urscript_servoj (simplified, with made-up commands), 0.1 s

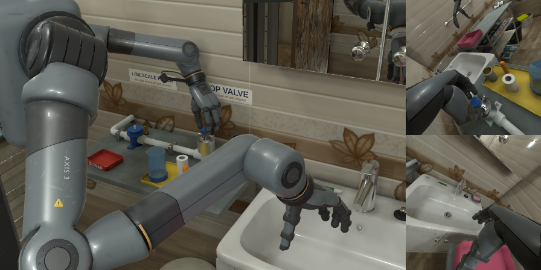R joints -32 35 15 131 38 -63 4, 389 -424 216, 1 1 -100, 100 0 1, 96, tips 17 -13 122, 29 106 123, 6 107 125, -18 107 121. L joints 42 48 -53 79 99 -60 -70, 567 184 128, 1 0 -100, -1 100 0, 32, tips 17 -22 124, 26 -71 125, 6 -71 124, -13 -40 66. Torso joints 910. Base. Camera -158 -917 819, 48 74 -48, 82 -57 -5
right: servoj([-0.5523, 0.6048, 0.2600, 2.2805, 0.6671, -1.1054, 0.0758])
right: rq_move(0)
right: set_thumb([0.017, -0.013, 0.122])
right: set_index([0.029, 0.106, 0.123])
right: set_middle([0.006, 0.107, 0.125])
right: set_ring([-0.018, 0.107, 0.121])
left: servoj([0.7245, 0.8444, -0.9331, 1.3709, 1.7318, -1.0492, -1.2179])
left: rq_move(169)
left: set_thumb([0.017, -0.022, 0.124])
left: set_index([0.026, -0.071, 0.125])
left: set_middle([0.006, -0.071, 0.124])
left: set_ring([-0.013, -0.040, 0.066])
set_torso([0.910])
set_base([0.000, 0.000, 0.0000])

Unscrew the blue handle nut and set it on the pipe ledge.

right: servoj([-0.5533, 0.6047, 0.2606, 2.2815, 0.6673, -1.1052, 0.0756])
left: servoj([0.7220, 0.8477, -0.9329, 1.3765, 1.7304, -1.0450, -1.2119])
left: rq_move(191)
left: set_thumb([0.017, -0.027, 0.124])
left: set_index([0.026, -0.067, 0.125])
left: set_middle([0.006, -0.066, 0.124])
set_base([0.000, 0.000, -0.0001])
